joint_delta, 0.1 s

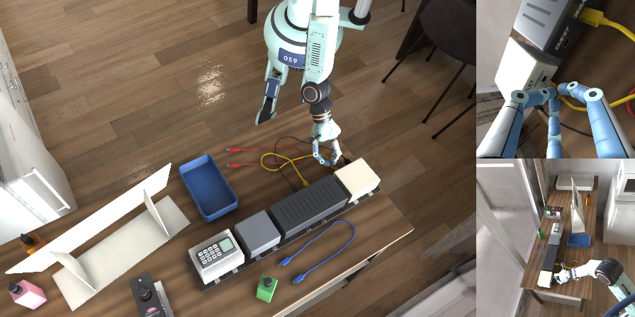R joints -14 37 112 125 20 25, 547 221 57, 48 43 -76, -51 -57 -64, 7, tips 0 -8 143, 14 5 145, -12 4 145. Torso joints 280. Base. Camera 1274 105 1190, -49 -14 -86, -28 96 0

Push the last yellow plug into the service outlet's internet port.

R495503494514494489493t500500500i491499497m507498497
